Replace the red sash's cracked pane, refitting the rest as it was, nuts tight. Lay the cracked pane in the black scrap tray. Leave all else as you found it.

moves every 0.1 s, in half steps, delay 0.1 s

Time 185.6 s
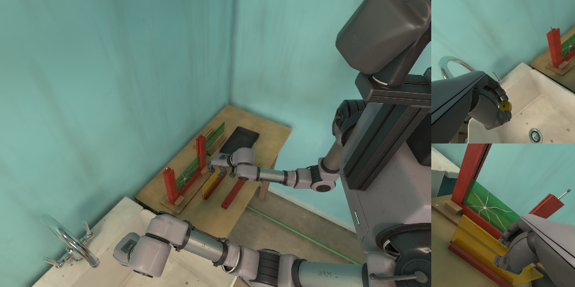C545 R506734433487599507415485551021t515529624i522565625m505565625r489540566l473538559e611694396 L449683318500600500580500439019t515468624i522434625m505434625r488457556l472460551e538670303

hold
R501488498
R500474500
R496456500
R484440500
R459438499500504500500
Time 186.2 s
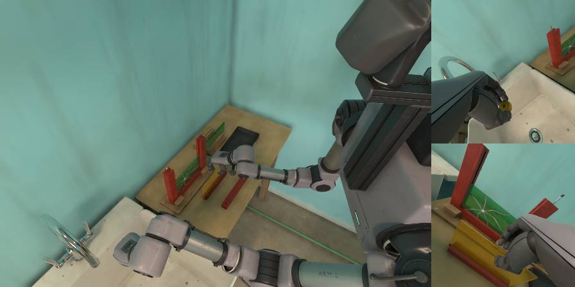C545 R505727433487599507415485551021t515529624i522565625m505565625r489540566l473538559e609694397 L449683318500600500580500439019t515468624i522434625m505434625r488457556l472460551e538670303

R436448499501508498500
R413464497501510498500
R406480497501510498500
R404490496501504498500
R412496499503496499500
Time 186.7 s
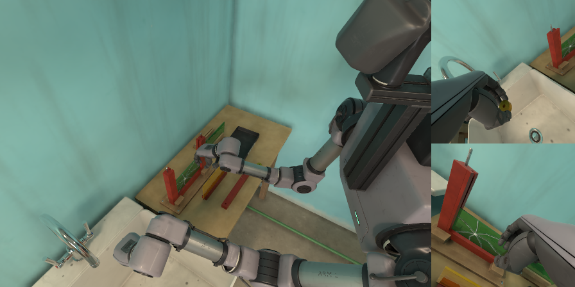C545 R482716433489599508419486556021t515529624i522565625m505565625r489540566l473538559e583691393 L449683318500600500580500439019t515468624i522434625m505434625r488457556l472460551e538670303

R434508500502492501500
R458520500500492500500t500501500i500499500m500499500
R481534500500494500500t500504500i500496500m500495500
R495540501
R502536501t500504500i500496500m500495500
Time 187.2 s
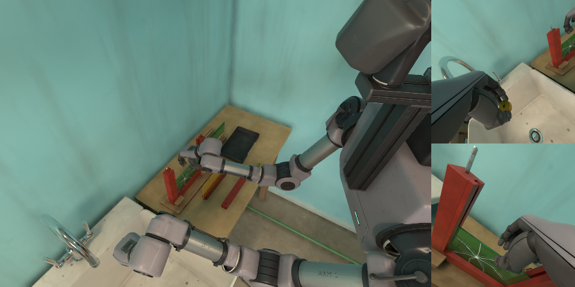C545 R471721433489599508415487552016t515531624i522563625m505562625r489540566l473538559e574688394 L449683318500600500580500439019t515468624i522434625m505434625r488457556l472460551e538670303

R502526501t500504500i500496500m500495500
R500512500t500504500i500496500m500495500
Rt500504500i500496500m500495500
Rt500504500i500495500m500495500
Rt500499500i500495500m500495500
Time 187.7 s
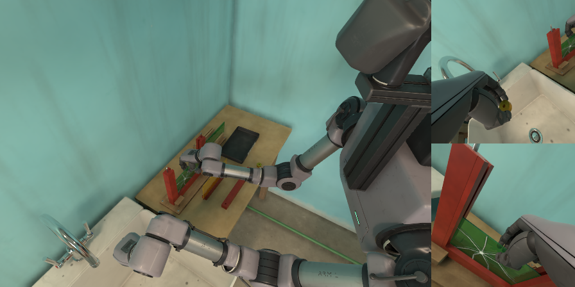C545 R471726433489599509415486552004t515536624i521557625m505554625r489540566l473538559e575688394 L449683318500600500580500439019t515468624i522434625m505434625r488457556l472460551e538670303

Ri500495500
R500488500t501509498i500497499m500496498
R500470500t503526490i499491495m500491494r500500497l500500498
R500446500t505538480i499484491m500485489
R497424501t506539478i499481490m500482488r500500497l500500497
